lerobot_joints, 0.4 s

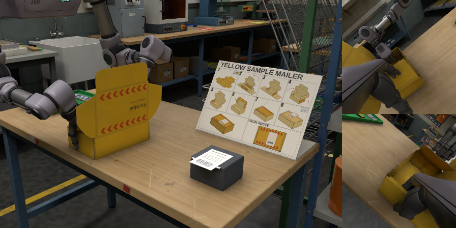R joints -9 -1 96 -153 91 86, 303 -90 823, -1 -15 -99, -6 99 -15, 4, tips 15 37 124, 21 56 125, 5 54 124, -11 52 121, -29 52 109. L joints -3 17 108 -131 101 98, 322 167 929, 0 10 -100, 8 99 10, 85, tips 15 1 126, 25 -99 127, 5 -100 126, -16 -102 121, -39 -99 105. Torso joints 567. Base. Camera 1269 -757 1342, -60 73 -33, 77 64 0
{"right_j1.pos": -8.6, "right_j2.pos": -1.0, "right_j3.pos": 96.3, "right_j4.pos": -153.0, "right_j5.pos": 90.9, "right_j6.pos": 86.4, "right_grip.pos": 4, "right_thumb_x.pos": 15.0, "right_thumb_y.pos": 36.6, "right_thumb_z.pos": 123.8, "right_index_x.pos": 21.2, "right_index_y.pos": 56.1, "right_index_z.pos": 125.1, "right_middle_x.pos": 5.0, "right_middle_y.pos": 54.3, "right_middle_z.pos": 124.0, "right_ring_x.pos": -11.2, "right_ring_y.pos": 52.2, "right_ring_z.pos": 121.0, "right_little_x.pos": -29.2, "right_little_y.pos": 52.2, "right_little_z.pos": 108.6, "left_j1.pos": -3.5, "left_j2.pos": 16.6, "left_j3.pos": 107.6, "left_j4.pos": -131.0, "left_j5.pos": 101.3, "left_j6.pos": 97.7, "left_grip.pos": 89, "left_thumb_x.pos": 15.2, "left_thumb_y.pos": 0.7, "left_thumb_z.pos": 126.1, "left_index_x.pos": 25.2, "left_index_y.pos": -98.6, "left_index_z.pos": 126.6, "left_middle_x.pos": 5.0, "left_middle_y.pos": -99.9, "left_middle_z.pos": 126.0, "left_ring_x.pos": -15.7, "left_ring_y.pos": -101.9, "left_ring_z.pos": 121.3, "left_little_x.pos": -39.0, "left_little_y.pos": -98.8, "left_little_z.pos": 104.6, "t1.pos": 566.6, "forward.pos": 0.0, "left.pos": 0.0, "turn_left.pos": 0.0}

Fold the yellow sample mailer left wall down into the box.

{"right_j1.pos": -8.7, "right_j2.pos": -1.0, "right_j3.pos": 96.0, "right_j4.pos": -152.9, "right_j5.pos": 90.7, "right_j6.pos": 86.2, "right_grip.pos": 0, "right_thumb_x.pos": 19.0, "right_thumb_y.pos": 68.6, "right_thumb_z.pos": 107.8, "right_index_x.pos": 20.2, "right_index_y.pos": 40.9, "right_index_z.pos": 118.9, "right_middle_x.pos": 5.0, "right_middle_y.pos": 47.0, "right_middle_z.pos": 120.7, "right_ring_x.pos": -11.5, "right_ring_y.pos": 50.3, "right_ring_z.pos": 120.0, "right_little_x.pos": -28.9, "right_little_y.pos": 52.1, "right_little_z.pos": 108.5, "left_j1.pos": -4.9, "left_j2.pos": 11.9, "left_j3.pos": 105.2, "left_j4.pos": -136.2, "left_j5.pos": 99.5, "left_j6.pos": 94.2, "left_grip.pos": 45, "left_thumb_x.pos": 16.4, "left_thumb_y.pos": -31.4, "left_thumb_z.pos": 124.5, "left_index_x.pos": 24.3, "left_index_y.pos": -80.7, "left_index_z.pos": 127.0, "left_middle_x.pos": 5.0, "left_middle_y.pos": -89.8, "left_middle_z.pos": 125.5, "left_ring_x.pos": -14.6, "left_ring_y.pos": -94.9, "left_ring_z.pos": 121.3, "left_little_x.pos": -37.8, "left_little_y.pos": -94.0, "left_little_z.pos": 107.0, "t1.pos": 566.4, "forward.pos": 0.0, "left.pos": -0.1, "turn_left.pos": 0.0}
